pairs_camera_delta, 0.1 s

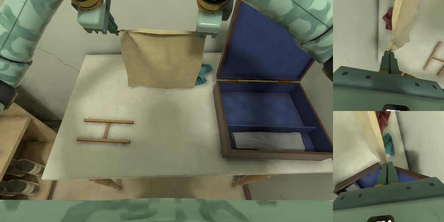R 99 -220 443, 6 4 100, 11 -99 4, 2. L -152 -235 452, 6 3 100, -11 99 -2, 1. Base. Head 0 58. Camera 566, 0 -53 -85

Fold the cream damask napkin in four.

R: position x=+28 y=+2 z=-2 rotation rx=-0.1 ry=-0.9 rz=-1.6 grip=+1 | L: position x=+24 y=+8 z=-5 rotation rx=-0.1 ry=-0.7 rz=-1.7 grip=+1 | base forward=+0 left=+0 turn_left=+0.0
